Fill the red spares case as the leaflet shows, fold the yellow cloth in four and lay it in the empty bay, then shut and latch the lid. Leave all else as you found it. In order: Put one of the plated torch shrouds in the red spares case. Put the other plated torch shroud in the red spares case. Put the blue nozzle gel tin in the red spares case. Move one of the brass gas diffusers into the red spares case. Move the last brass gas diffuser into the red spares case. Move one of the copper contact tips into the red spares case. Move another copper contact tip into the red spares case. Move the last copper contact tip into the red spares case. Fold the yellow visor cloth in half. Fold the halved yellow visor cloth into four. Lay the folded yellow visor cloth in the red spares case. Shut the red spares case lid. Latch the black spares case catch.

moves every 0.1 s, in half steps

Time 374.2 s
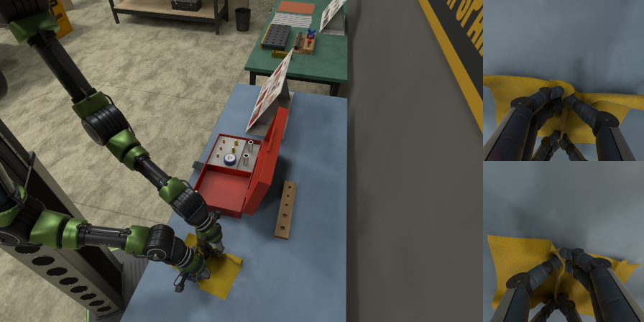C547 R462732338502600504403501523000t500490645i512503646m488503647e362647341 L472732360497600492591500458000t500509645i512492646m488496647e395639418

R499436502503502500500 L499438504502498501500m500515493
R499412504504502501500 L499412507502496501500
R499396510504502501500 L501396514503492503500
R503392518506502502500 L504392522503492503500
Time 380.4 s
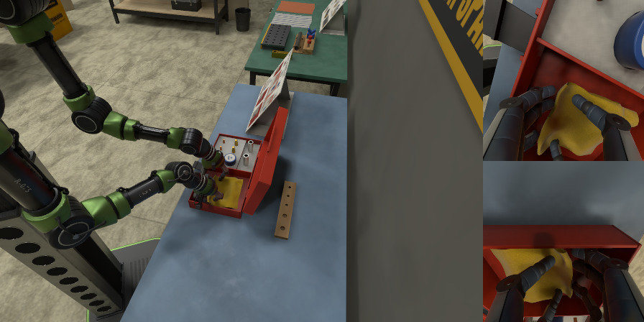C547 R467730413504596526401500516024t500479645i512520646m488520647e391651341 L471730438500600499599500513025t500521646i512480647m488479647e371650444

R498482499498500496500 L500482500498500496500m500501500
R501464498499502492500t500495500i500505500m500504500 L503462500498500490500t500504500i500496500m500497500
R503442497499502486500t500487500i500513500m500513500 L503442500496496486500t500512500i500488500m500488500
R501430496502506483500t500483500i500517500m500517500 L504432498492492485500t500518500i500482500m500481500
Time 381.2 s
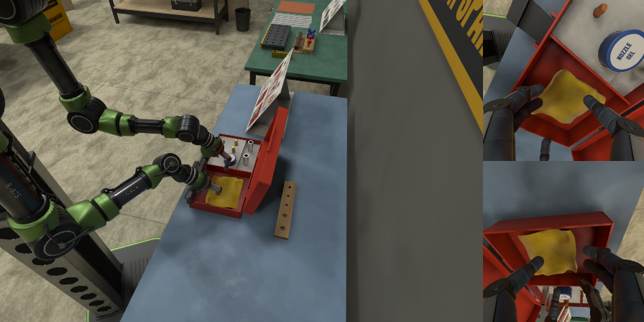C547 R467715411520593531405510530059t500461646i512537646m488537647e385651335 L474716438508598484593498537061t500539646i512462647m488461647e367651445

R484474476521528494500 L527464497455430509500t500501500
R483474471519526493500 L531458495452428509500i500499500
R481474470517522493500 L536452492454428507500
R480476469512518492500 L541448493455426509500
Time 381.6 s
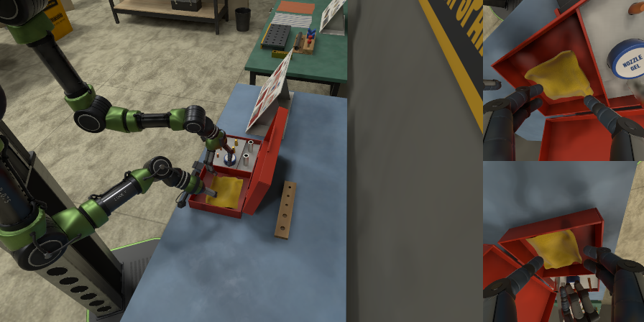C547 R465711407528588538411509545059t500461646i512537646m488538647e380650328 L480709436515591462570517570062t500540646i512461647m488461647e372650446

R480478469508512494500 L546444493457426507500
R480480469505510494500 L551442494457426507500
R481482467502506494500 L554438496457426507500
R479484466500504494500 L555436498457424507500
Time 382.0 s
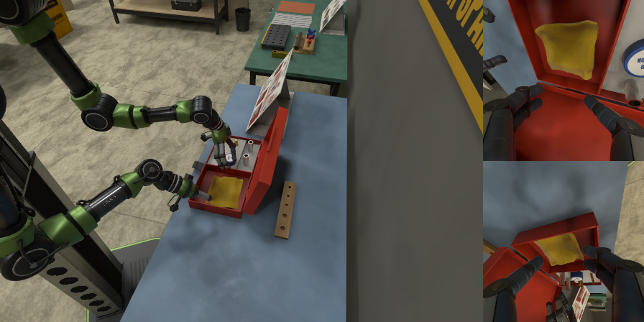C547 R462708401533586539414511550059t500461646i512537646m488538647e376648322 L489699435531581450534540585062t500540646i512461647m488461647e378649446

R477486466497500495500 L555434501458424508500
R477484466495498496500 L554432502458424508500
R475488465493496496500 L554432505461424508500
R475488465490494496500 L553430509462424510500
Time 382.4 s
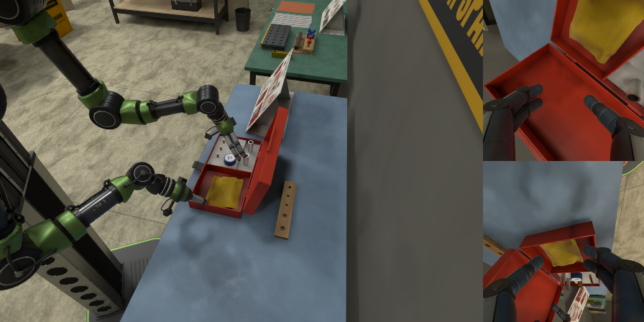C547 R458705396535586537414514549059t500461646i512537646m488538647e372646317 L499687436550570450494561579062t500540646i512461647m488461647e385647447

R474490463487490497500 L549432511464422511500
R475490462484488497500 L546432514464422514500
R473492461481486497500 L539432516467422516500
R473492461481484497500 L535434518469424518500
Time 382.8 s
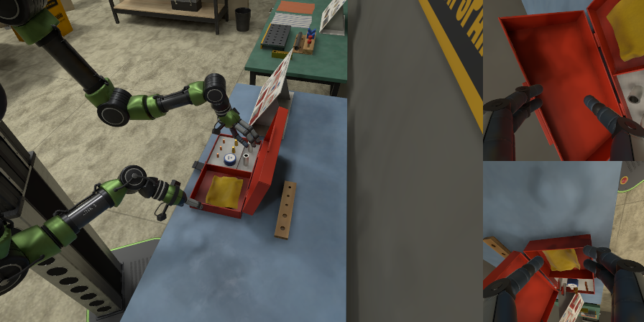C547 R454704389534589531411520541059t500461646i512537646m488538647e368644312 L507676438565566463457573554062t500540646i512461647m488461647e393644447

R475494462479484497500 L528438517471426517500
R476494463480484498500 L521444516476432516500
R480496472483486498500 L511456512481446515500
R484496478487490499500 L505468510488462511500
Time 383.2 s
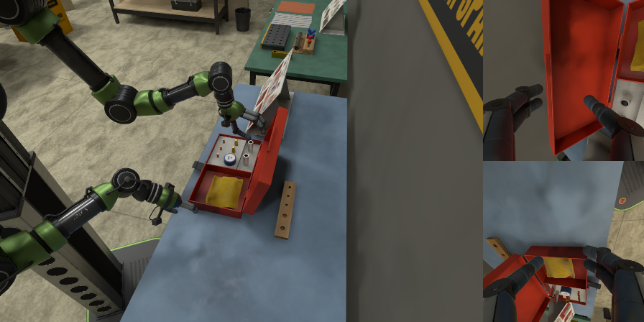C547 R450703383532591524408525530059t500461646i512537646m488538647e365642307 L511667441570569479435573523062t500540646i512461647m488461647e400641447

L503480505493480508500
L500490503497490503500
L499496502
hold
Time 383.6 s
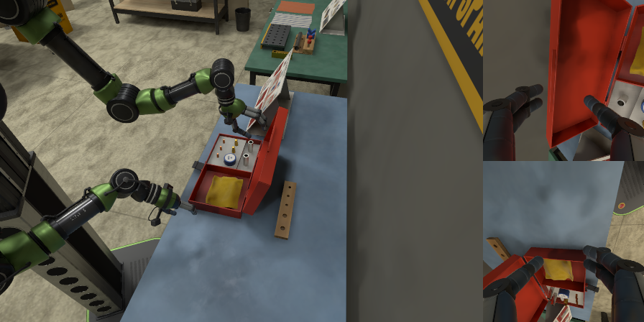C547 R450703382532592523407525528059t500461646i512537646m488538647e365641306 L511666442570570483432572517062t500540646i512461647m488461647e402640447

hold
L514504496
L533512492
L560520483
L575528481
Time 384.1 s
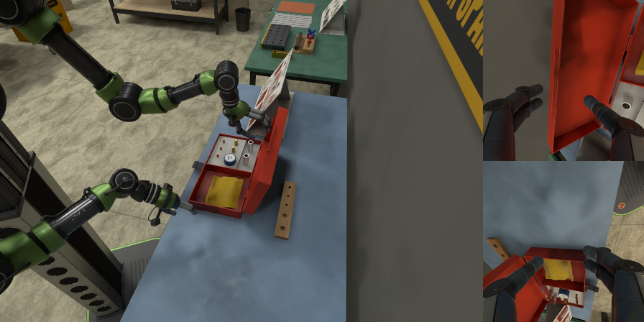C547 R450703382532592523407525528059t500461646i512537646m488538647e365641306 L516667440570570483432572517062t500540646i512461647m488461647e406638446

L577532479499502502500
L567538481500502506500
L553542485502502507500
L539546489502500510500
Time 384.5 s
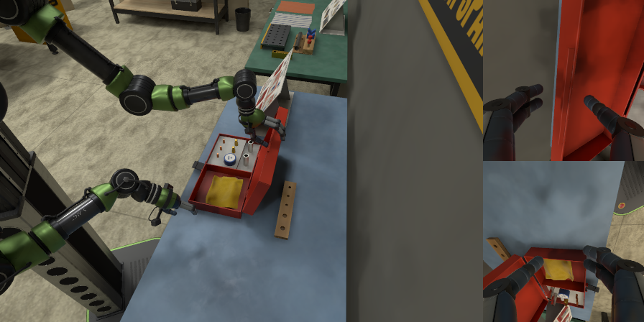C547 R450703382532592523407525528059t500461646i512537646m488538647e365641306 L529674437568572482431570518062t500540646i512461647m488461647e417630445

L518550495503500508500
L496550502502500507500t500497500i500503500m500503500
L472532507500500503500t500495499
L451508513500500497500t500497500i500503500m500503500
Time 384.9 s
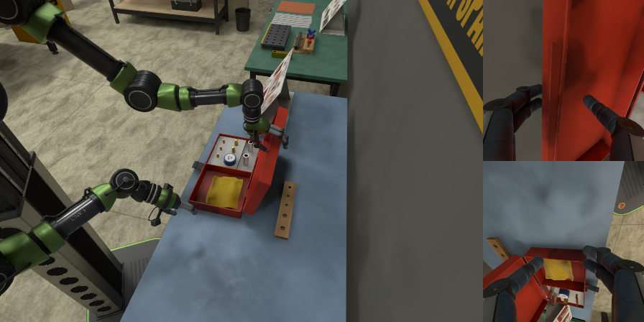C547 R450703382532592523407525528059t500461646i512537646m488538647e365641306 L530682437564575483428567519058t500538646i512463647m488462647e420627445

L429484517498500493500t500498500
L411472523498500490500t500493499i500507499m500507499
L398472525496500489500t500485497i500513498m500512498
L393476528496500486500t500478494i500518496m500518496
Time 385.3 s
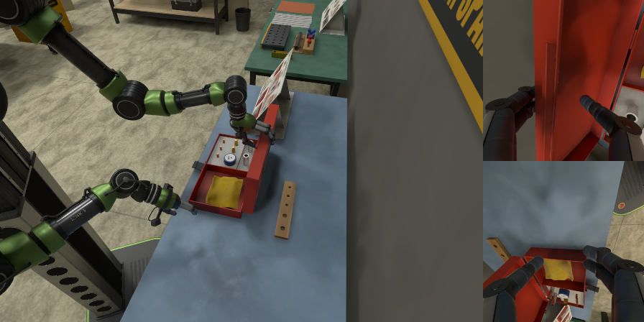C547 R450703382532592523407525528059t500461646i512537646m488538647e365641306 L518679440568571482431570518046t500531645i512467646m488467646e406638446

L391488527496500486500t500486496i500512497m500512497
L390498528496500486500t500509502i500495501m500495501
L391508527496500486500
L394516527496500486500t500514504m500491503
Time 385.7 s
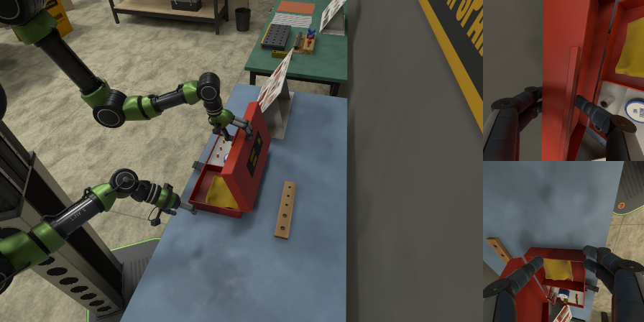C547 R450703382532592523407525528059t500461646i512537646m488538647e365641306 L500678445573565481437576516038t500527644i512472646m488472645e386647447

L397526527496500486500m500496501
L398536525496500486500
L402546523496500486500
L408554523496500486500t500501500
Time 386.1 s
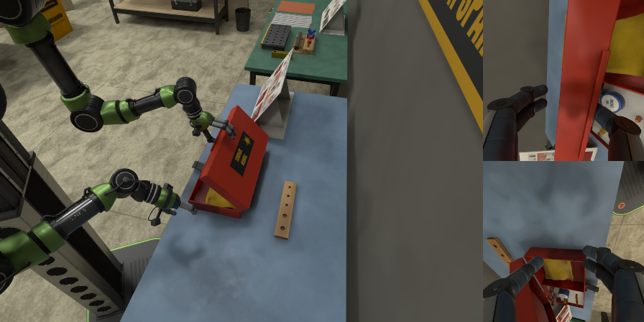C547 R450703382532592523407525528059t500461646i512537646m488538647e365641306 L483683449578559479443581515048t500533645i512468646m488468647e365651447

L412562521496500486500
L418570521498500485500t500501500i500499500m500499500
L425578519496498483500
L430584516496498483500
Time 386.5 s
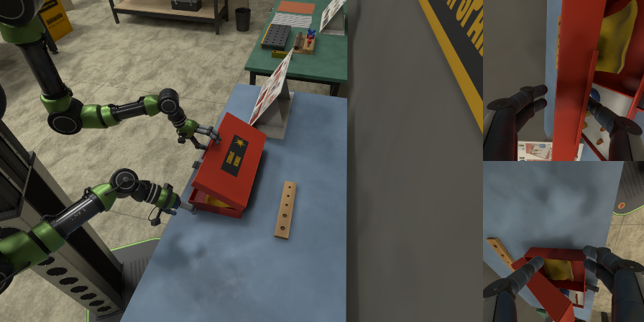C547 R450703382532592523407525528059t500461646i512537646m488538647e365641306 L470695453583551478450586513051t500535646i512468646m488467646e348651444

L440588514496500483500
L447588512498500485500t500498500
R498500499 L460582510498500487500
L467572508498498490500t500501499i500497500m500497500
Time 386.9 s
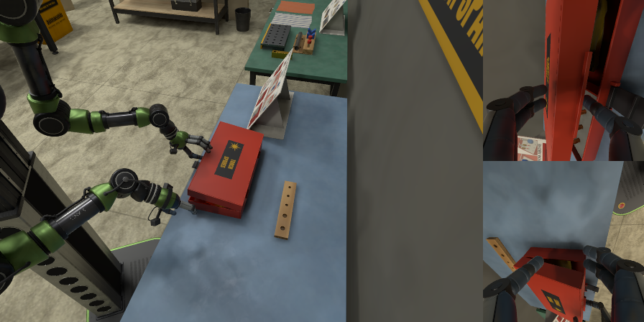C547 R450703382532592523407525528059t500461646i512537646m488538647e365641306 L461710455587543477459590511051t500536646i512467646m488467646e339649440

L471552506
L467532508
L450510512500500500500
L435500517
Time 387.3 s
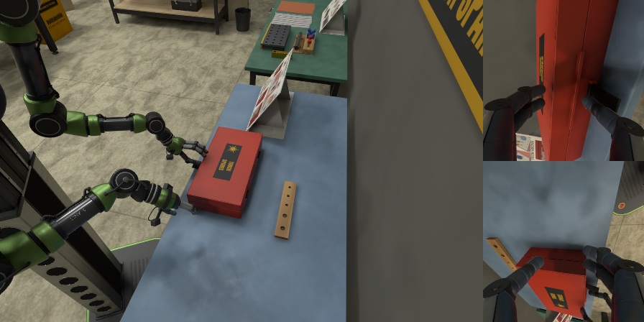C547 R450703382532592523407525528059t500461646i512537646m488538647e365641306 L455716456589540477461591510055t500537645i512465646m488465646e337649438

L425506519t500500501
L426520518
L447538512
L473546506
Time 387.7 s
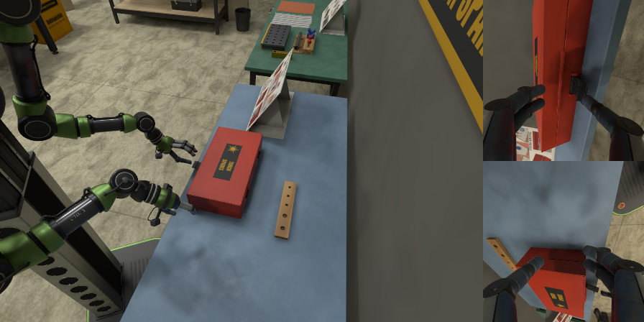C547 R449703382532592523407525528059t500461646i512537646m488538647e365641306 L443719459588541477461591510055t500537646i512465646m488465646e332647432

L508540497
L533524492
L542502489
L538482490
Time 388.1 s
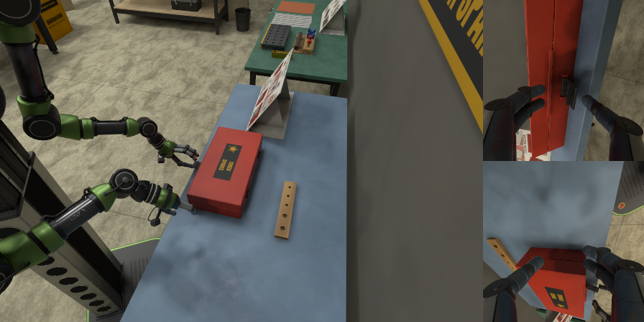C547 R450703382532592523407525528059t500461646i512537646m488538647e365641306 L447724458589540477461591510055t500537646i512465646m488465646e335648435

L528462493
L521450494
L522446493
L525450493
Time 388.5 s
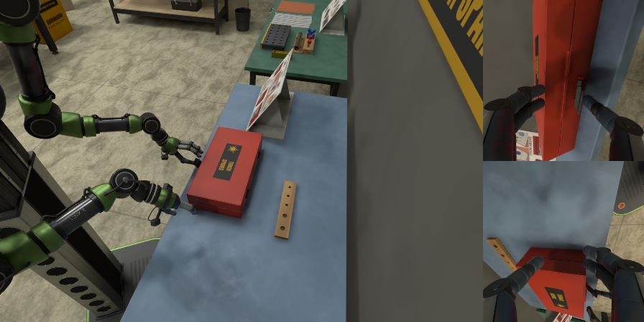C547 R449703382532592523407525528059t500461646i512537646m488538647e365641306 L451717457588541477460591510055t500537646i512465646m488465646e334648436

L527462494
L527474494
L524484494t500500499
L521488494
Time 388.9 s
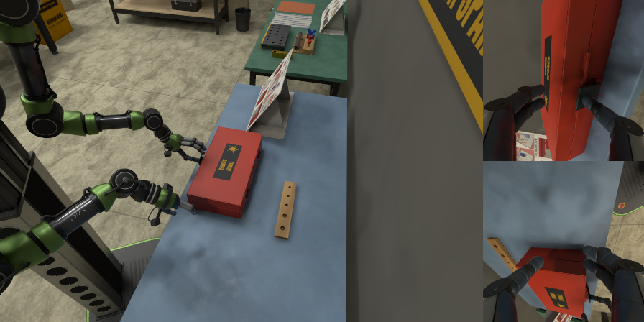C547 R450703382532592523407525528059t500461646i512537646m488538647e365641306 L456712456588541477460591510055t500537646i512465646m488465646e336648438

hold
hold
L501498498
Lt500499500
Lt500499501
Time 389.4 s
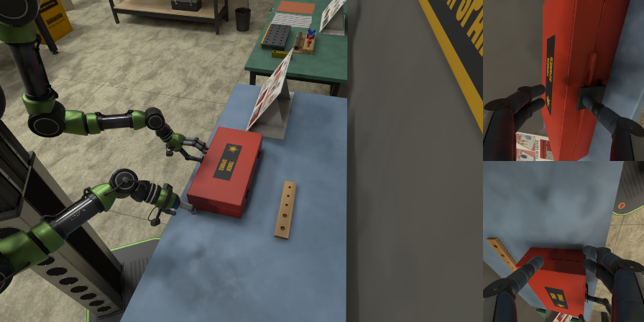C547 R449703382532592523407525528059t500461646i512537646m488538647e365641306 L457711456588541477460591510056t500538645i512465646m488465646e337649438

hold
L493496502
L479488506
L462472510t500508500i500491500m500491500
L447452512t500517500i500482500m500482500
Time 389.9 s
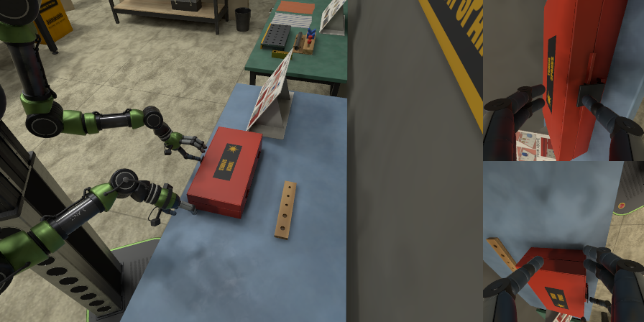C547 R450703382532592523407525528059t500461646i512537646m488538647e365641306 L454709456588541477460591510058t500538646i512464646m488463647e334648437

L443430514t500524499i500475500m500475500
L441412515t500524500i500472500m500475500
L450410512t500524499i500477500m500481500
L462424510t500516500i500486500
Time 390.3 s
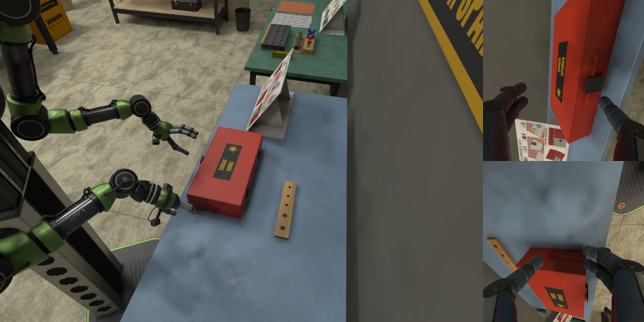C547 R449703382532592523407525528059t500461646i512537646m488538647e365641306 L445696459588541477460591510115t500567646i512433647m488435647e327645430

L476450506i500493500m500491500
Lt500502500i500498500
Lm500496500
hold
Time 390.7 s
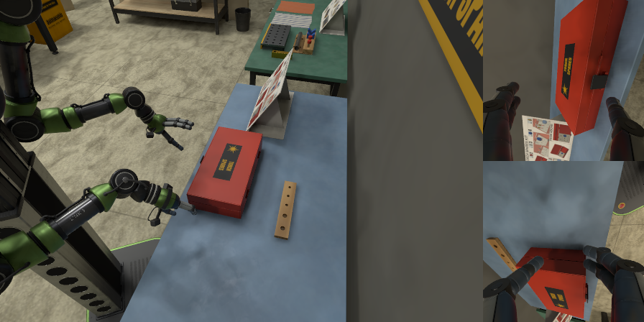C547 R449703382532592523407525528059t500461646i512537646m488538647e365641306 L442690460588541477461591510126t500575646i512426647m488426647e325644427

hold
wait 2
L500500497
hold
hold
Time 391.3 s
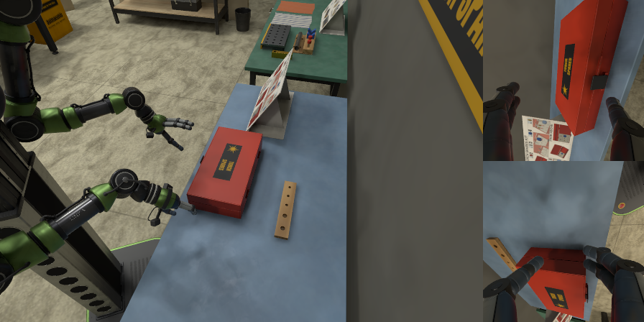C547 R449703382532592523407525528059t500461646i512537646m488538647e365641306 L442690459588541477461591510126t500575646i512426647m488426647e325644427

L500500500
hold
hold
hold
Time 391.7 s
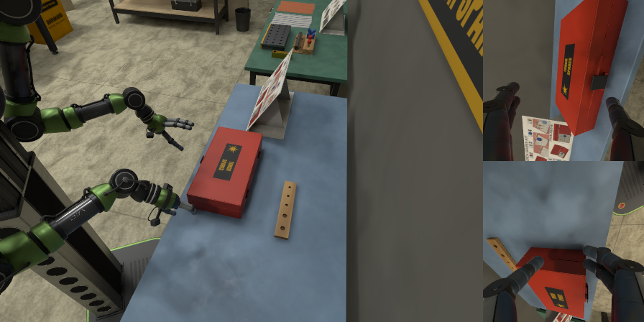C547 R449703382532592523407525528059t500461646i512537646m488538647e365641306 L442690459588541477461591510126t500575646i512426647m488426647e325644427

hold
hold
hold
hold
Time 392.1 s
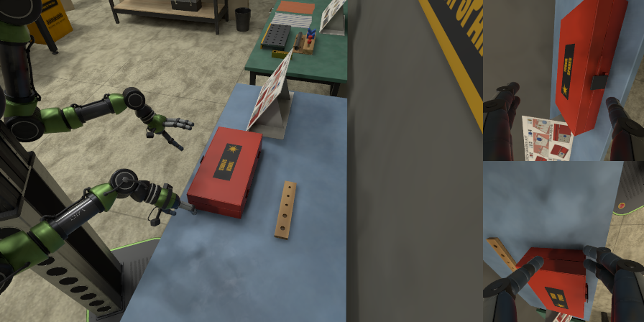C547 R449703382532592523407525528059t500461646i512537646m488538647e365641306 L442690459588541477461591510126t500575646i512426647m488426647e325644427

done
